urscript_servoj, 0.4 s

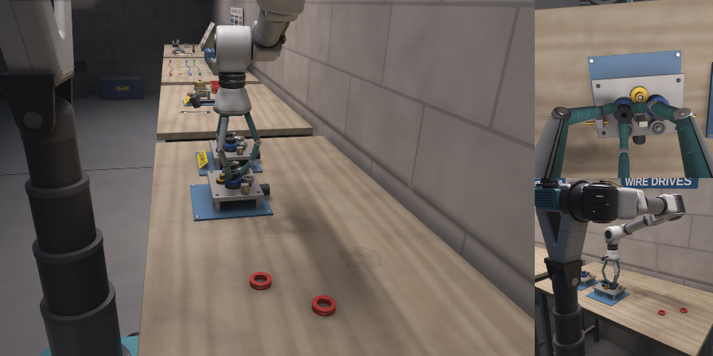R joints 89 12 -115 100 -96 65 -150, 374 66 909, 0 0 -100, 50 86 0, 24, tips 0 -17 199, 16 9 199, -17 10 199. Torso joints 488. Base. Camera 308 -872 1281, 15 91 -38, 99 -15 2
servoj([1.5463, 0.2108, -2.0126, 1.7431, -1.6814, 1.1351, -2.6203])
rq_move(220)
set_thumb([0.000, -0.017, 0.199])
set_index([0.016, 0.009, 0.199])
set_middle([-0.017, 0.010, 0.199])
set_torso([0.488])
set_base([0.000, 0.000, 0.0000])

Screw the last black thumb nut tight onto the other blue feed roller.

servoj([1.5308, 0.2173, -1.9939, 1.7437, -1.6947, 1.1515, -2.2204])
rq_move(243)
set_thumb([0.000, -0.004, 0.195])
set_index([0.002, 0.000, 0.194])
set_middle([-0.002, 0.001, 0.194])
set_base([0.000, 0.000, 0.0002])
